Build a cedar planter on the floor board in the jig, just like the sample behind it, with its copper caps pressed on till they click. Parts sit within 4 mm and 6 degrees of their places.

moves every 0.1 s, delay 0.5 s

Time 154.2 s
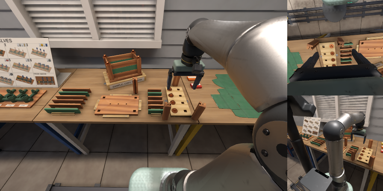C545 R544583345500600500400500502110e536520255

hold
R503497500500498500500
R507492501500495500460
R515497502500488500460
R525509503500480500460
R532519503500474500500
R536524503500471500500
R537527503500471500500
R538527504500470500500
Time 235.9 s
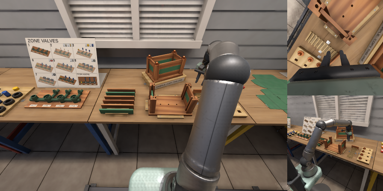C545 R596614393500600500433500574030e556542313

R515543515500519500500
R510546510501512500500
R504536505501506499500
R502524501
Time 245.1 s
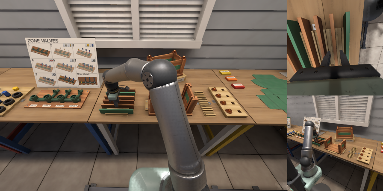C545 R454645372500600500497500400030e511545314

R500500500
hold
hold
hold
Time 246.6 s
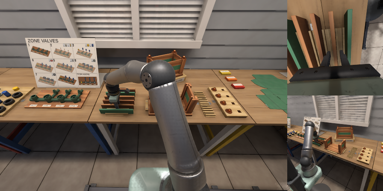C545 R455648372500600500497500400030e511546316

R500481500
R502466500
R506453499
R512446498
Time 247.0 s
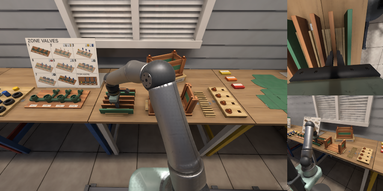C545 R455648372500600500497500400010e511546316

R520443498
R530447497
R539453496
R547463495
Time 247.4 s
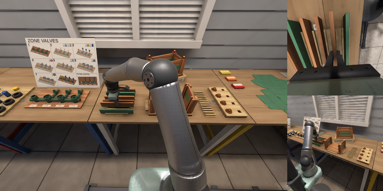C545 R455640372500600500497500400010e512543313

R554472495
R558481495
R561489494
R562495494
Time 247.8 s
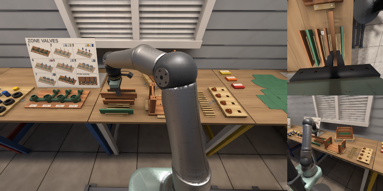C545 R464616371500600500497500400010e520535303

R562499494
R562501494
R562502494
R562502494
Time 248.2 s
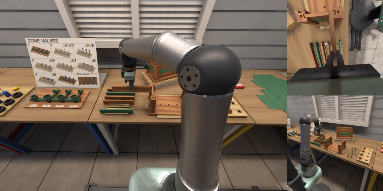C545 R486603368500600500497500400010e530527291

R561501494
R553502494
R542504495
R527507498
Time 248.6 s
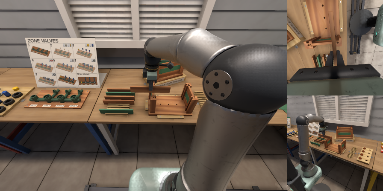C545 R514602365500600500497500400010e536523280

R512512499
R503512500
R500507500
hold
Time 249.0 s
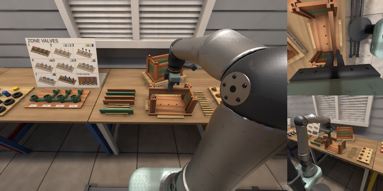C545 R539603362500600500497500400010e539522275

R499501500
hold
hold
hold
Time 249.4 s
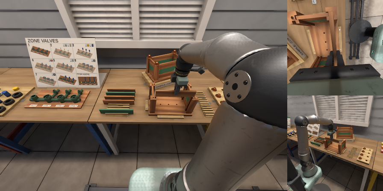C545 R547607362500600500497500400010e541522275

R500501500
R500503500
R500508500500499500500
R499512500
R499509501
R500503500
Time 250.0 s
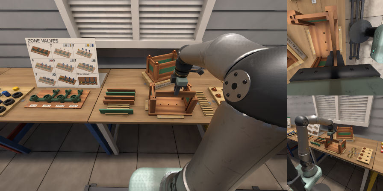C545 R547608362500600500497500400010e541522275

hold
hold
R500512500
R500525500
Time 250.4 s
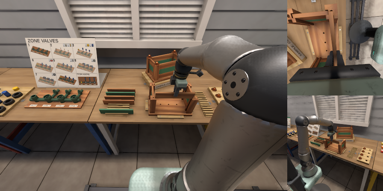C545 R547612362500600500498500400010e541523277

R500537501
R500545500
R500549500
R500547500
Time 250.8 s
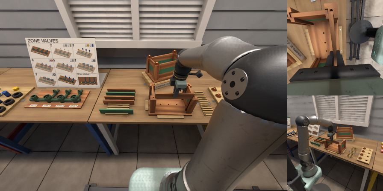C545 R547613362500600500498500400010e541523277

R500536500
R500523500
R500511500
R500505500500500500520
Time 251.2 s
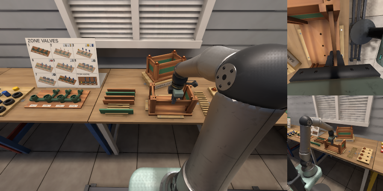C545 R547630362500600500498500400010e543524283

hold
hold
hold
R500498500
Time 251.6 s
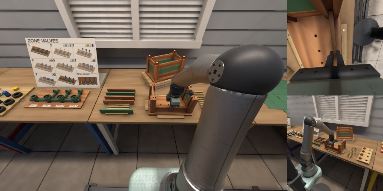C545 R547644362500600500498500400010e545528292

R500488500
R498474500
R493459501
R486449503
R474449506
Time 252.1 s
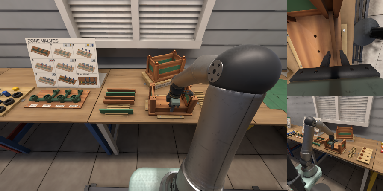C545 R547645362500600500498500400030e545528293

R462454508
R451466511
R444478512
R440491513
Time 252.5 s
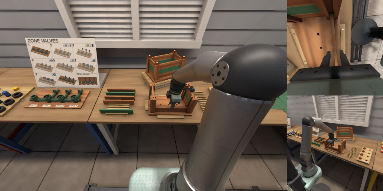C545 R545634362500600500498500400030e543525286

R438498513
R438505513
R439509513
R438511513
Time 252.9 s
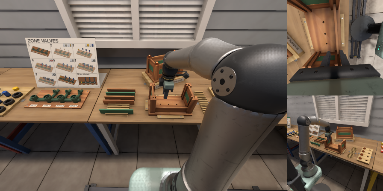C545 R530614366500600500498500400030e539524281

R439512513
R441517513
R442523512
R447532512
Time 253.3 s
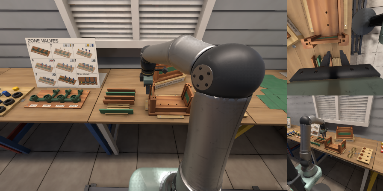C545 R503612372501600500498500400030e533527291

R454539510
R469547507
R482550504
R493540503
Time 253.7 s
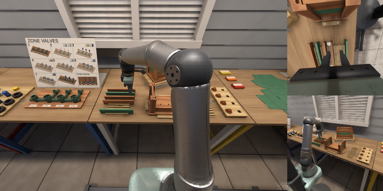C545 R473619378501600499498499400030e520538308

R498526501
R501513500
R501506500
hold
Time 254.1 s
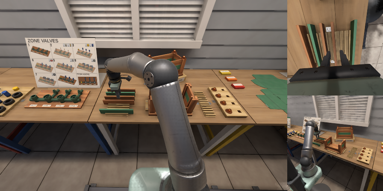C545 R457635382501600499498499400030e512547317

hold
hold
R500500500500500500470
hold
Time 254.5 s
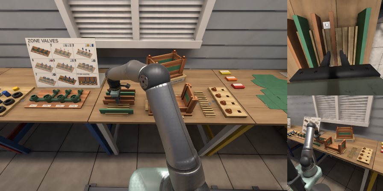C545 R455648382500600500498500400030e509551320

hold
hold
R500493500
R501482500
R504468500
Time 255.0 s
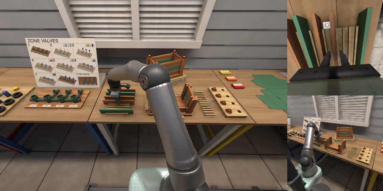C545 R455648382500600500498500400018e509552321

R508455501
R515447502
R524446503
R535451505
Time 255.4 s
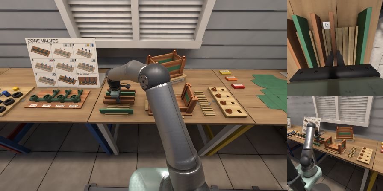C545 R455647382500600500498500400010e509551320

R542458506
R549466507
R554473507
R557480508
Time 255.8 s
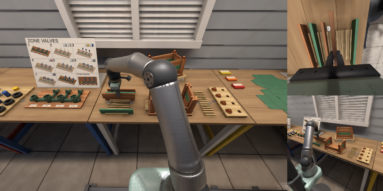C545 R458629383500600500498500400010e513545315

R559485508
R560490508
R560492508
R561493509
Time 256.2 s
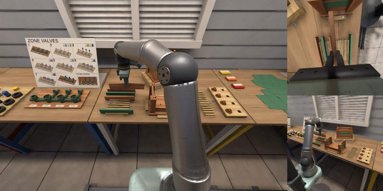C545 R476610385500600500498500400010e523537309

R561493509
R560494509
R559495508
R552500507
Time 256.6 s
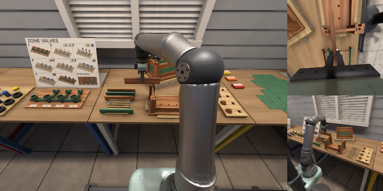C545 R502603388500600500498500400010e533533304

R540510506
R525517504
R511519501
R503515500
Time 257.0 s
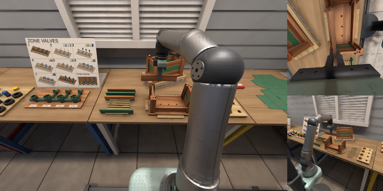C545 R529600392500600500498500400010e541533303

R500509500
R500503500500501500500
hold
hold
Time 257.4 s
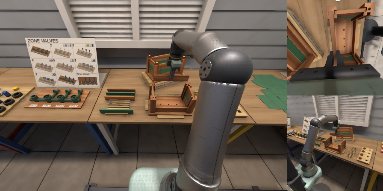C545 R547603394500600500498500400010e547534304

R500502500
R501504500
R501509500
R500513500
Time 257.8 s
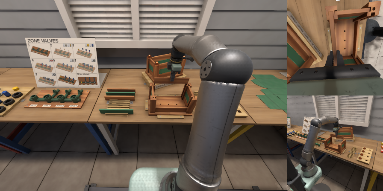C545 R548608394500600500497500400010e547535305

R500509500
R500503500
hold
hold
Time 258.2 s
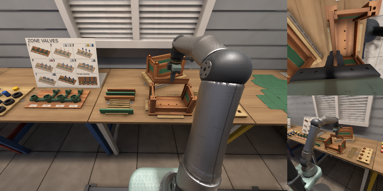C545 R548609394500600500497500400010e548535305

R500511500
R500525500
R500538500
R500546500
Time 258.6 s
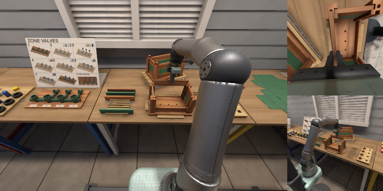C545 R548612394500600500497500400010e548535306

R500548500
R500546500
R500535500
R500524500
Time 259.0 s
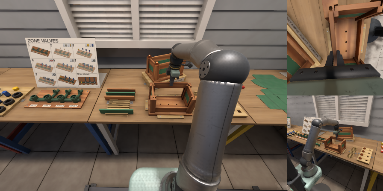C545 R548620394500600500497500400010e548536307

R500512500
R500505500500501500520
R500502500
R500502500500500500500
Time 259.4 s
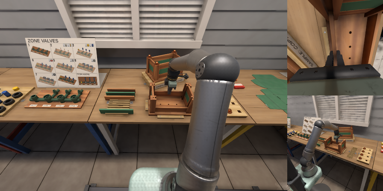C545 R548640394500600500497500400010e549540313

hold
R500497500
R500486500
R499473499
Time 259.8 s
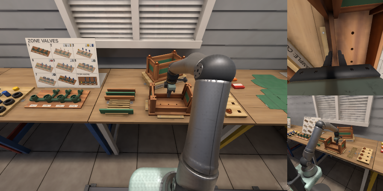C545 R548645394500600500497500400030e550542315

R494457498
R488446496
R477445492
R466451488
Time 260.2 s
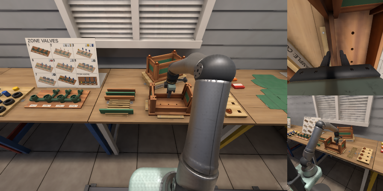C545 R548644394500600500497500400030e550542315

R454465483
R445479480
R440494479
R440506478500500500500
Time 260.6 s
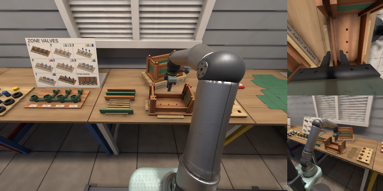C545 R544624393500600500497500400030e548537309

R441514478
R441518479
R442521479
R442522479
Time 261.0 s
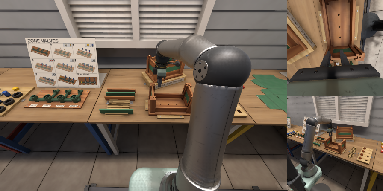C545 R522611386500600500497500400030e540531300

R442522480
R443522480
R444524480
R446528480
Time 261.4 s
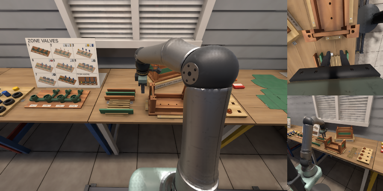C545 R496617376500600500497500400030e533530298

R457536484
R471541490
R486535495
R495525498
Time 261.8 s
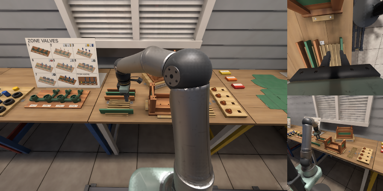C545 R471627367501600500497500400030e523533301

R500513500
R501506501
hold
hold
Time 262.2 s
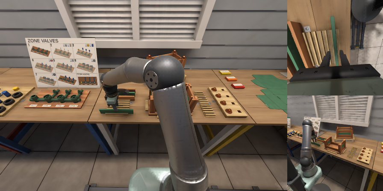C545 R454643362501600500497500400030e513539307

R500500500
hold
R500500500500500500470
hold
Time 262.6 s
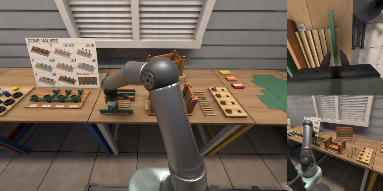C545 R454648361500600500497500400030e511542310

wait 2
R500498500
R500488500
R501475500
R504459500
R508448500
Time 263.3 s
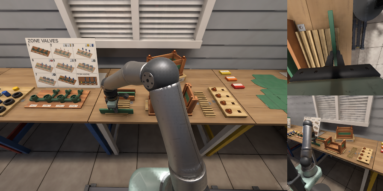C545 R454648361500600500497500400010e511542310

R516444500
R524445500
R534450500
R543457501
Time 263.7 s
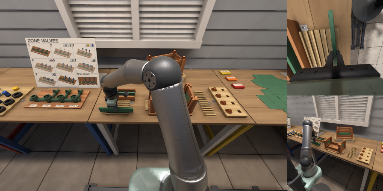C545 R454643362500600500497500400010e512540308

R551467501
R556476501
R560485501
R562492501
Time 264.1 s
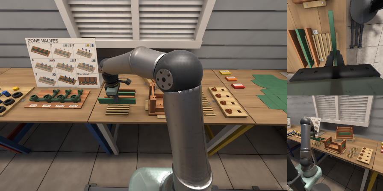C545 R461619361500600501497501400010e519532298

R562498501
R562500501
R562501501
R562502501
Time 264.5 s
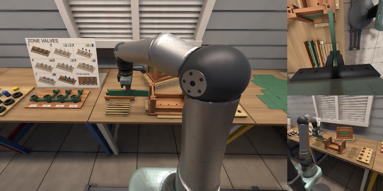C545 R482604362500600500497500400010e529525286

R561502501
R559502501
R549503500
R535505501
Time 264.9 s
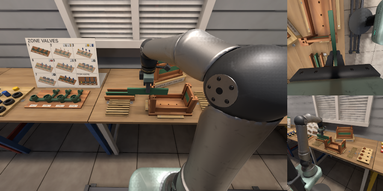C545 R510602362500600500497500400010e535523277

R518509501
R507512500
R501510500
R500505500
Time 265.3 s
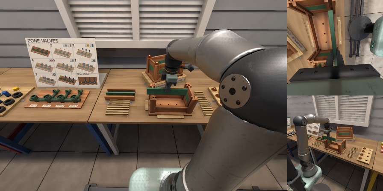C545 R537603362500600500497500400010e539522274

R499502500
hold
hold
hold
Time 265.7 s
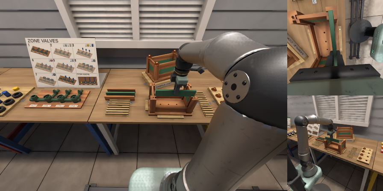C545 R546607362500600500497500400010e540522275

R500501500
R500503500
R500508500
R500512500
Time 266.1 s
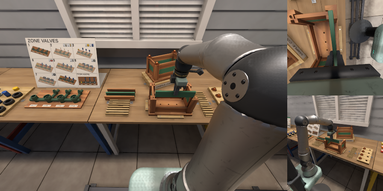C545 R546608362500600500497500400010e540522276

R500509500
hold
hold
hold
R500512500
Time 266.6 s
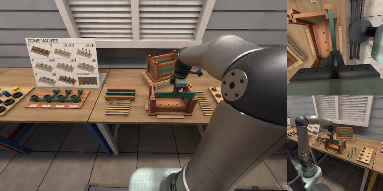C545 R546611362500600500497500400010e540522276

R499525500
R500537500
R500542500
R500535500
R500523500
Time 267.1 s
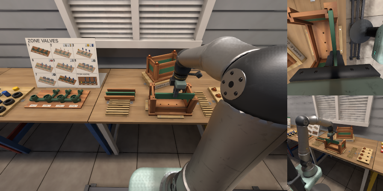C545 R546612362500600500497500400010e541523277

R500512500
R500505500500500500520
R500501500
R500501500
